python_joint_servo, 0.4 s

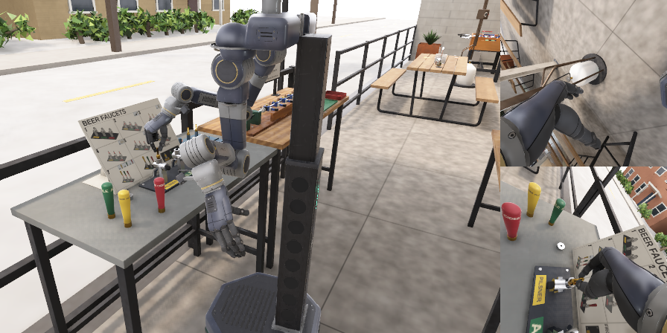R joints 16 32 -64 96 24 -71 6, 446 57 151, 3 -1 -100, 67 74 1, 0, tips 15 37 124, 16 55 126, 7 44 66, -10 42 59, -22 41 54. L joints -1 1 91 114 -31 -100 -27, -29 463 138, -58 -43 -69, 5 -87 50, 96, tips 15 12 123, 21 -106 124, 4 -106 125, -13 -107 122, -28 -104 102. Torso joints 734. Base. Camera -269 1202 682, 26 -87 -42, -96 -30 3
right.servo_j([0.279, 0.550, -1.113, 1.677, 0.420, -1.241, 0.102])
right.gripper.move(0.000)
right.move_thumb(0.015, 0.037, 0.124)
right.move_index(0.016, 0.055, 0.126)
right.move_middle(0.007, 0.044, 0.066)
right.move_ring(-0.010, 0.042, 0.059)
right.move_little(-0.022, 0.041, 0.054)
left.servo_j([-0.020, 0.014, 1.583, 1.992, -0.544, -1.753, -0.473])
left.gripper.move(0.096)
left.move_thumb(0.015, 0.012, 0.123)
left.move_index(0.021, -0.106, 0.124)
left.move_middle(0.004, -0.106, 0.125)
left.move_ring(-0.013, -0.107, 0.122)
left.move_little(-0.028, -0.104, 0.102)
torso.move(0.734)
base.move(0.000, 0.000, 0.000)

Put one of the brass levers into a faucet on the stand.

right.servo_j([0.297, 0.546, -1.139, 1.668, 0.419, -1.219, 0.103])
right.move_thumb(0.017, 0.043, 0.123)
right.move_index(0.017, 0.049, 0.124)
right.move_little(-0.021, 0.041, 0.054)
left.servo_j([0.022, 0.027, 1.550, 1.994, -0.555, -1.749, -0.486])
